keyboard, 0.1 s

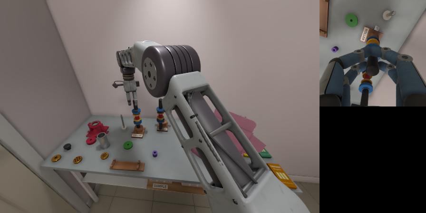R -168 332 582, 0 100 -1, -31 1 95, 0, tips 18 -8 141, 18 2 139, -18 16 145, -18 -18 146. Base. Camera 1360, 0 52 85, 100 0 0

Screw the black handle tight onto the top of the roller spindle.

> w4 e12 thumb 0 -6 4 index 0 8 5 middle 0 8 6 ring 0 -8 7
